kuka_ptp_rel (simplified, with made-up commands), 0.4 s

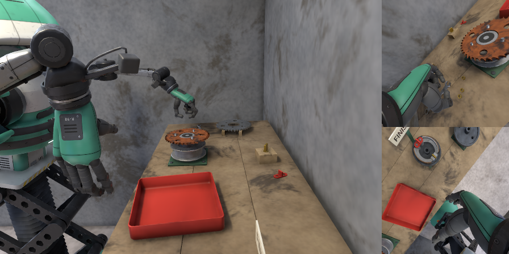R joints 90 77 -55 101 -77 110 -62, 451 -336 1046, 1 74 -67, -1 -67 -74, 96, tips 15 -12 123, 21 106 124, 4 106 125, -13 107 122, -28 104 102. L joints 120 82 -112 113 80 -51 20, 524 320 915, 1 -1 -100, -97 26 -1, 12, tips 17 -27 106, 17 -66 107, 7 -44 74, -10 -40 66, -22 -39 60. Torso joints 201. Base. Camera 654 -775 1249, -10 94 -32, 99 8 -7

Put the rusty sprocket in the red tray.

L: PTP_REL {A1 1.15, A2 0.48, A3 2.13, A4 -0.22, A5 2.35, A6 -2.75, A7 -1.93}
L: GRIP(12.7)
